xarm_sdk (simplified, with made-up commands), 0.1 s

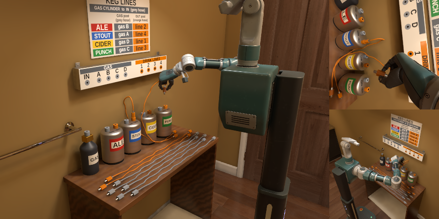R 571 -327 357, 36 -44 -82, 83 55 8, 6, tips 15 31 124, 16 59 125, 7 45 62, -10 43 56, -22 42 51. Base. Camera -152 961 727, 46 -83 -32, -87 -49 1
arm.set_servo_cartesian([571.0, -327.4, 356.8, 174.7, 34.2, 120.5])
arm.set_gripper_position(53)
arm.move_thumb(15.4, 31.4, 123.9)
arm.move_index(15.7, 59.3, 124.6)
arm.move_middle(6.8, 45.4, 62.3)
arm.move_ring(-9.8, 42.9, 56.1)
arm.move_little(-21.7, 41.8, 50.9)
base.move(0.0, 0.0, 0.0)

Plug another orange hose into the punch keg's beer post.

arm.set_servo_cartesian([580.4, -374.3, 337.6, 175.6, 39.5, 123.5])
arm.set_gripper_position(0)
arm.move_thumb(19.0, 56.4, 114.4)
arm.move_index(19.7, 37.3, 115.1)
arm.move_middle(6.8, 45.5, 63.0)
arm.move_ring(-10.6, 43.1, 55.1)
arm.move_little(-21.3, 41.9, 51.0)
